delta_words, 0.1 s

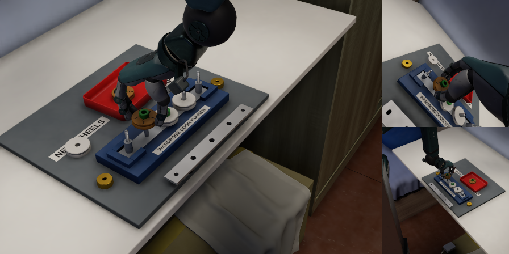R -100 554 682, -3 100 2, -90 -3 44, 39, tips 15 19 124, 24 74 125, 7 73 125. Base. Camera 639, -2 65 76, 100 3 0

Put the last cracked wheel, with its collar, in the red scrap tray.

R left 6 up 11 away 27 cw 3 close 15t501511498i499494499m499496499 B500500500
